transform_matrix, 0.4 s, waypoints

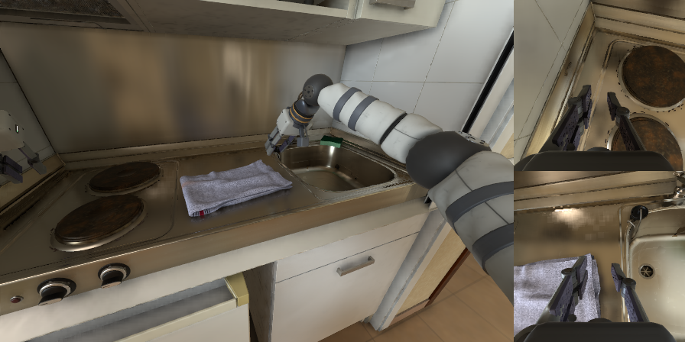R 664 -285 989, 60 14 -79, 3 -99 -15, 40. L 650 336 1015, 55 16 -82, 27 -96 -1, 26. Camera 133 -30 1197, 84 -29 -45, -33 -94 0
right matrix: 0.799 0.033 0.601 0.664 -0.063 -0.988 0.139 -0.285 0.598 -0.149 -0.787 0.989; gripper: 0.040
left matrix: 0.790 0.270 0.551 0.650 0.216 -0.963 0.162 0.336 0.574 -0.009 -0.819 1.015; gripper: 0.026

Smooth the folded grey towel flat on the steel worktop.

right matrix: 0.744 0.046 0.666 0.702 -0.054 -0.990 0.128 -0.266 0.666 -0.131 -0.734 0.969; gripper: 0.012
left matrix: 0.790 0.270 0.551 0.649 0.216 -0.963 0.162 0.337 0.574 -0.009 -0.819 1.016
